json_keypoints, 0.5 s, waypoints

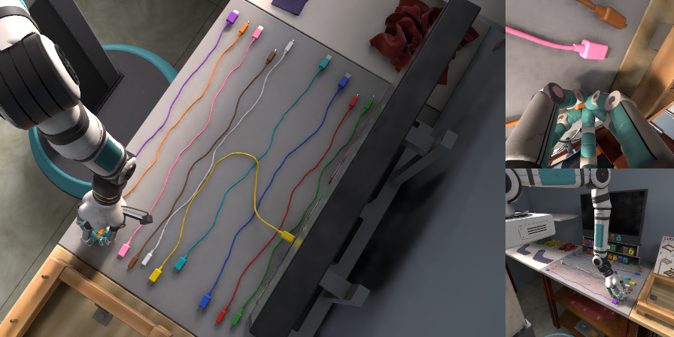R 381 -333 24, -1 -62 -79, -59 -63 50, 7, tips 0 -18 145, 6 -4 144, 6 8 144, -6 5 144, -18 -2 145. Base. Camera 748 -245 1274, -11 19 -98, 85 53 1
{"arm": {"points": [381.9, -259.1, 118.2, 389.1, -324.4, 16.8, 372.9, -341.6, 30.4], "thumb": [0.0, -17.6, 145.5], "index": [5.6, -4.5, 143.7], "middle": [5.8, 7.9, 144.5], "ring": [-5.9, 4.7, 144.2], "little": [-17.8, -2.4, 145.2]}, "base": [0.0, 0.0, 0.000]}

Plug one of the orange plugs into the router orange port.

{"arm": {"points": [395.4, -216.0, 130.5, 400.4, -283.5, 30.9, 388.5, -296.2, 40.9], "thumb": [0.0, -12.0, 142.6], "index": [-0.1, -0.2, 139.9], "middle": [0.9, 2.0, 140.4], "ring": [0.2, -0.1, 140.1], "little": [-8.7, -6.4, 142.2]}}
